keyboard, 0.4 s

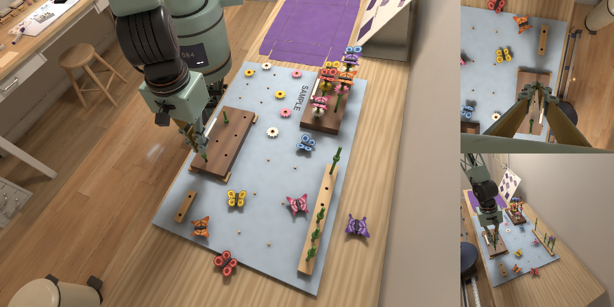R -179 579 409, 0 100 0, -92 0 40, 7. Base. Camera 1531, -13 83 54, 99 15 0

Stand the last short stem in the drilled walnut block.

> f8 x1
